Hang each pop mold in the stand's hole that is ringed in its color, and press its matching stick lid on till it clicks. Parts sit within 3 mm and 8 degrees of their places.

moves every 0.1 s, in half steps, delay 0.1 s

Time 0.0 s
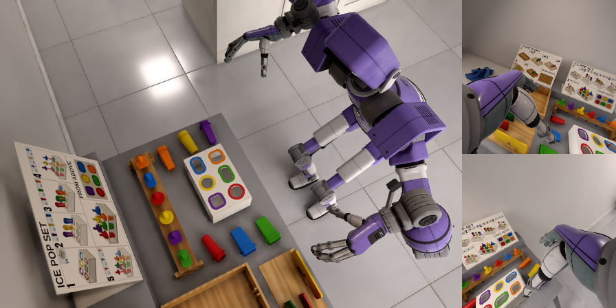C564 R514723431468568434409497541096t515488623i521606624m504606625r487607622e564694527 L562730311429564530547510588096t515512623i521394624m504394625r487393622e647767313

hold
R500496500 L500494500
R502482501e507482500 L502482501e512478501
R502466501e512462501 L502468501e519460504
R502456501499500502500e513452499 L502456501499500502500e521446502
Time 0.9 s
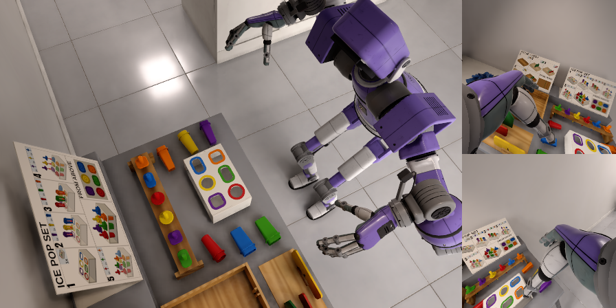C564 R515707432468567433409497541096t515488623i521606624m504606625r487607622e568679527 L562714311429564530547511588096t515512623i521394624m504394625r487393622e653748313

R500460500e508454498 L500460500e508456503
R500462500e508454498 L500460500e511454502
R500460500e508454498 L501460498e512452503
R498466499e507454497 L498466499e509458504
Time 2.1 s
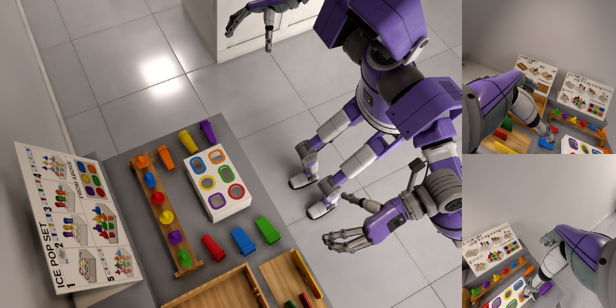C564 R514696431468568434409498541096t515488623i521606624m504606625r487607622e570663526 L562703311429564531547510588096t515512623i521394624m504394625r487393622e656733315

B518506502
B523507502
L493504493 B518505502
hold
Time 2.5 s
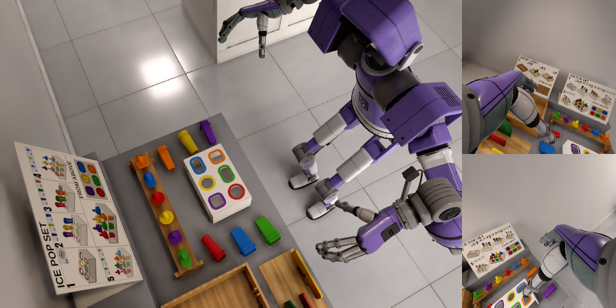C564 R507696424469568434409498541096t515488623i521606624m504606625r487607622e563663520 L556704304429564530546509588096t515512623i521394624m504394625r487393622e651733309

hold
hold
hold
R493502495
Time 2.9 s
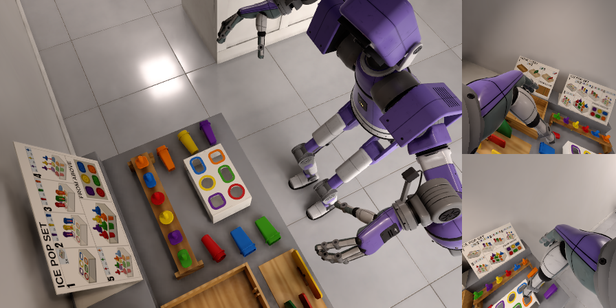C564 R509696425469568433409497540096t515488623i521606624m504606625r487607622e564663520 L557703305429564530546510588096t515512623i521394624m504394625r487393622e651733309

hold
hold
hold
hold
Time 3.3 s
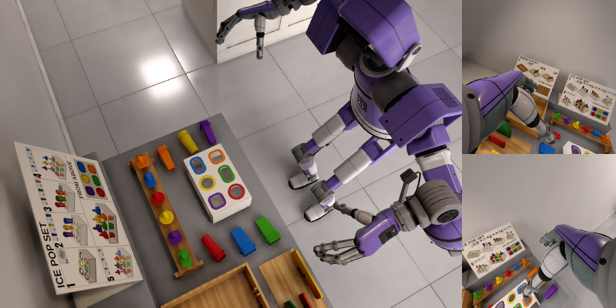C564 R508696425469568433409498540096t515488623i521606624m504606625r487607622e563663520 L557703305429564530546510588096t515512623i521394624m504394625r487393622e651733309

hold
Lm500501500
Li498500500m500515500r500508501
Li496500500m500547485r500538496
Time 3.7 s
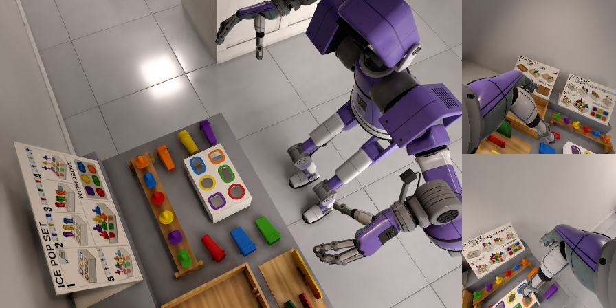C564 R508696425469568433409498540096t515488623i521606624m504606625r487607622e563663520 L557703305429564530546510588096t515512623i521394624m504399625r487395622e651733309

Li495500500m501554465r502562471
Lm502539454r503551451
Li498500500m502516466r503523453
Lm501504484r501504474
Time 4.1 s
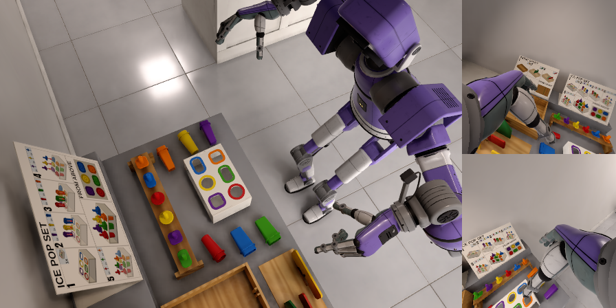C564 R508696425469568433409498540096t515488623i521606624m504606625r487607622e563663520 L557703305429564530546510588071t515512623i516396624m506456579r490460575e651733309

Lr500500492
Lr500500498
L497506501r500500499
L486526500498504496500
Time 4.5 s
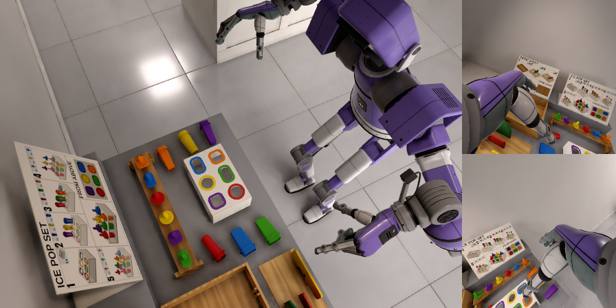C564 R508696425469568433409498540096t515488623i521606624m504606625r487607622e563663520 L557703305429564530546510588072t515512623i515394624m506456575r490460567e651734309

L467562502495512487500
L449606506490520479500
L441644515487526476500
L441678529485532473500e492542509
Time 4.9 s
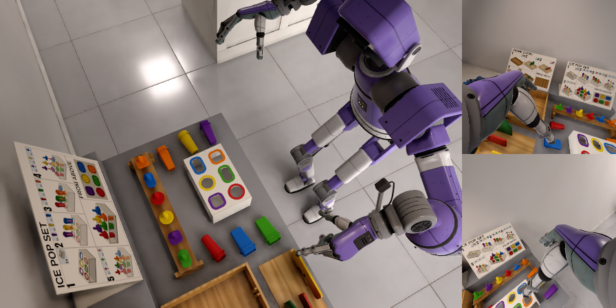C564 R508696425469568434409498540096t515488623i521606624m504606625r487607622e563663520 L547725307443575534559508580072t515512623i515394624m506456575r490460566e649739310

L453690543485536473500e495538511
L471680553487538476500e498538513
L487656554489534480500e498534513
L496626548493528485500e499528512
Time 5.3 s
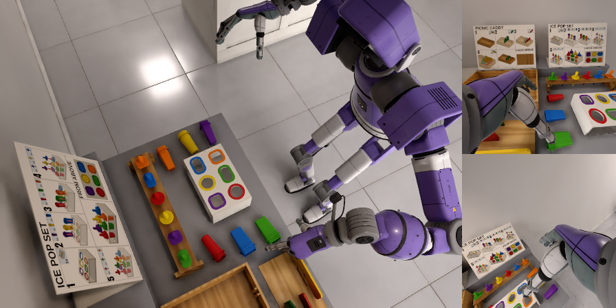C564 R508696425469568434409498540096t515488623i521606624m504606625r487607622e563663520 L541765317469587538580502560072t515512623i515394624m506456575r490460566e648747313

L500578534496518492500e502518508
L501532516e501506503
hold
hold
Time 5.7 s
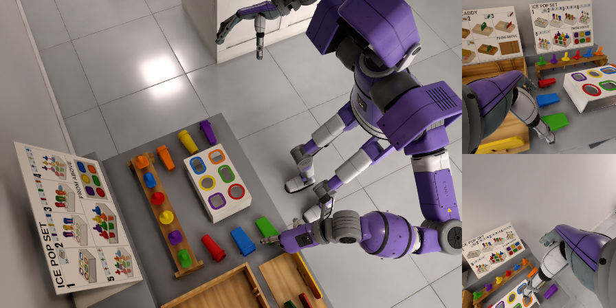C564 R508696425469568434409498540096t515488623i521606624m504606625r487607622e563663520 L542775322475589539584500554072t515512623i515394624m506456575r490460566e648749314

hold
L501516498t500498500i500501500
L501536498t500493502i500507502
L500556500t500488501i500512501
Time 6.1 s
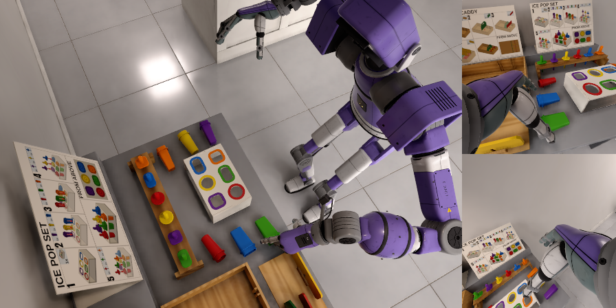C564 R508696425469568433409498540096t515488623i521606624m504606625r487607622e563663520 L542779322475589539584500554068t515509624i515397624m506456575r490460566e649751314

L500568500t500485501i500515501
L502564501i500512500
L500546500t500490500i500505500
L501522498498500499500t500496500i500505500
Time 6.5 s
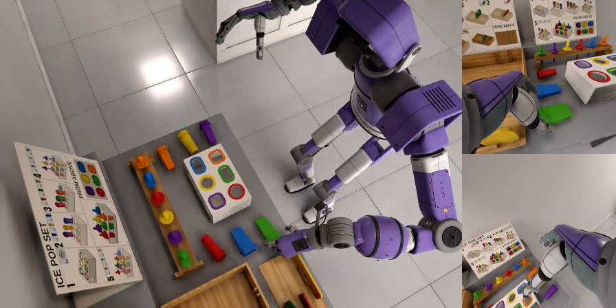C564 R508696425469568433409498540096t515488623i521606624m504606625r487607622e563663520 L542792322475588539584500554044t515494625i515413625m506456575r490460566e650756317

Lt500496500
L500500500t500497500i500505500m500500499
Lt501486499i501514499m500500497r500500497
Lt500501500i500501500m500501500r499500500
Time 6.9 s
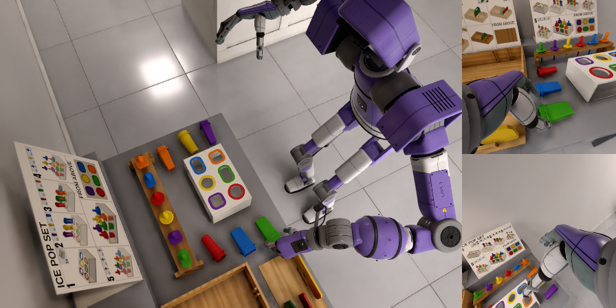C564 R508696425469568433409498540096t515488623i521606624m504606625r487607622e563663520 L542793322475589538584500554033t516486625i516421625m506456573r490460565e650756317

L500506500t499503500i499495500m500500501r500500501
L502516501t499506500
L502526501
L503532499
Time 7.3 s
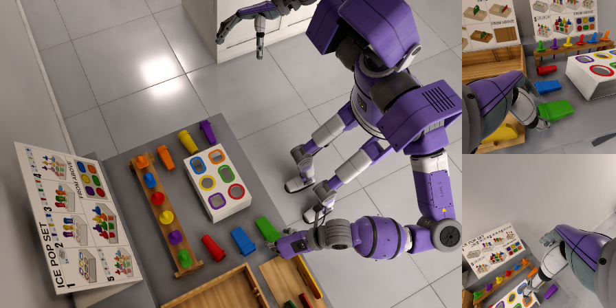C564 R508696425469568433409498540096t515488623i521606624m504606625r487607622e563663520 L542796322475589539584500554038t515489625i515417625m506456574r490460566e650757318

L503534499
L502528501
L502520501
L500512500
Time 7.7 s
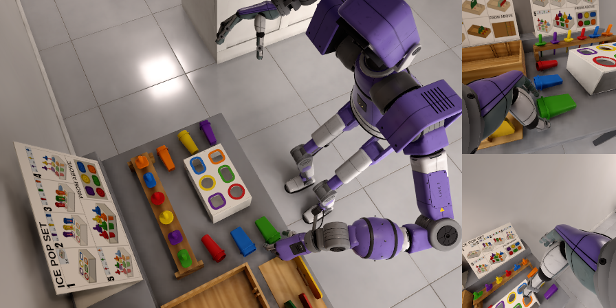C564 R508696425469568433409498540096t515488623i521606624m504606625r487607622e563663520 L542802322475589539584500553038t515490625i515417625m506456574r490460566e650759320

L500506500
hold
L500500500
hold
Lt500496500i500503500
Lt500494500i500505500
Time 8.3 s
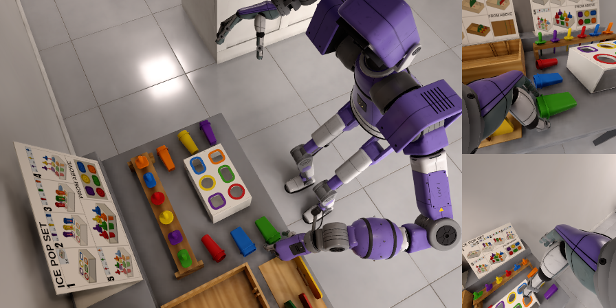C564 R508696425469568433409498540096t515488623i521606624m504606625r487607622e563663520 L542803322475589539584500554038t515489625i515417625m506456574r490460566e650760320

Lt500494500i500505500
Lt500496500i500505500
Lt500497500i500505500
Lt500501500i500501500
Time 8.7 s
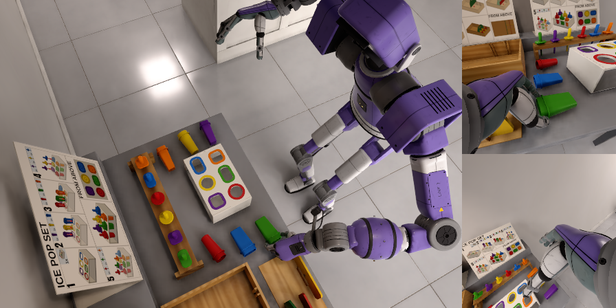C564 R508696425469568433409498540096t515488623i521606624m504606625r487607622e563663520 L542803322475589539584500554029t515484625i515423625m506456574r490460566e650760320

Lt501494499i501507499m500500499r500500499
Lt501485498i502514498m500500497r500500497
L500498500t501479496i502519496
L500488500m500500497r500500497
L498472503497502501500t502479496i502521496m500500497r500500497
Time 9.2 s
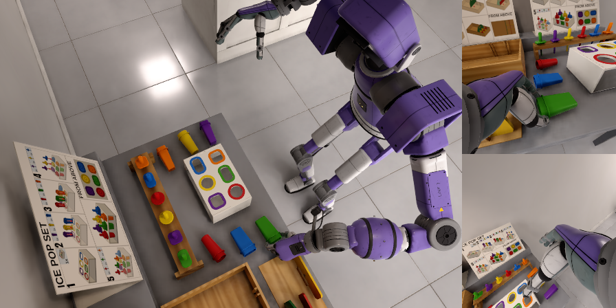C564 R508696425469568433409498540096t515488623i521606624m504606625r487607622e563663520 L542802322475589539584500554026t515482624i515425625m506456571r490460563e650759320

L493448510488510504500m500500497r500500497
L486424520477520506500m500500497r500500497
L476408535465530508500
L467400548456538511500t502478495m500500497r500499497
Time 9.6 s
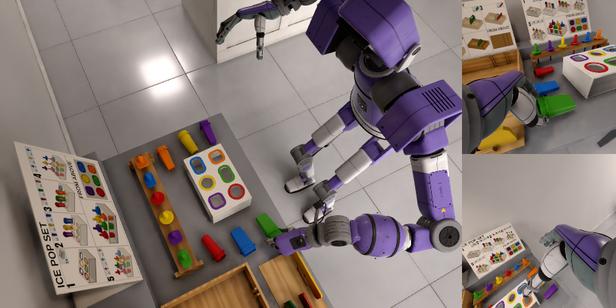C564 R508696425469568433409498540096t515488623i521606624m504606625r487607622e563663520 L540789325476593529589509544026t515482625i515425625m506456567r490460560e648755316

L460404558452542513500
L454414566449544514500i502520495m500500497
L450430572448544512500t502479495m500499498r500499499
L448442576449546514500
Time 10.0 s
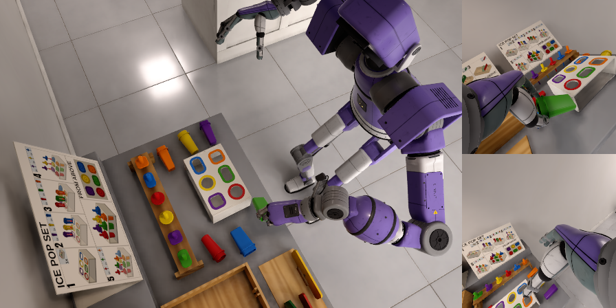C564 R508696425469568434409497541096t515488623i521606624m504606625r487607622e563663520 L531769337472596501596528506026t515482624i515425625m506456564r490459557e632755314

L446454577449546514500
L445466579449544514500m500500499r500499499
L445476579448544515500
L449484574448544515500
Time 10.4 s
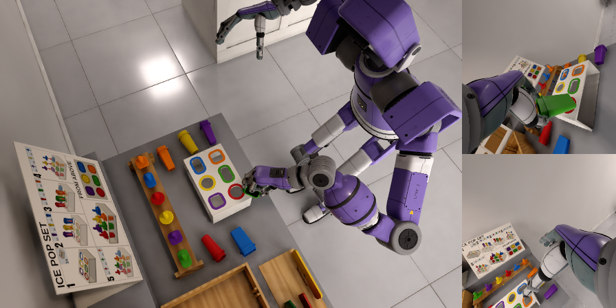C564 R508696425469568434409497541096t515488623i521606624m504606625r487607622e564663520 L518760354458587476587531461027t515482624i514425625m506455563r490457556e613756317

L455492569449544514500
L459500562449544514500
L464504553452544513500
L470506543455540512500
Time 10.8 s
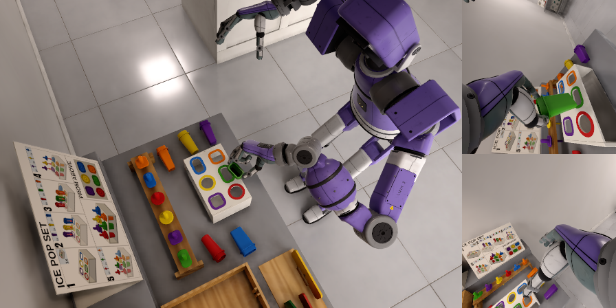C564 R508696425469568434409498541096t515488623i521606624m504606625r487607622e563663520 L508758368439569462564516425027t515482624i514425625m506455563r490457556e601754321

L481506528467530509500
L489506516477520506500
L496504509488510504500
hold
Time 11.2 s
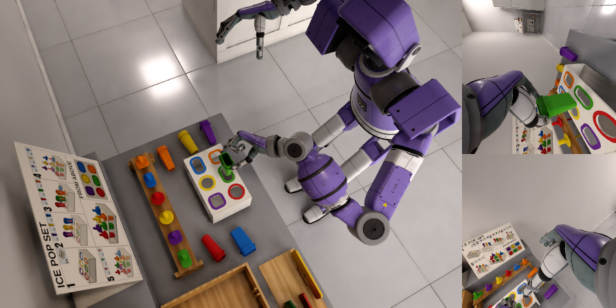C564 R508696425469568434409498540096t515488623i521606624m504606625r487607622e563663520 L503759373427556460548500412027t515482624i514425625m506455563r490457556e598752321

hold
hold
L501508498501500498500
L503520499
L502538501499498497500
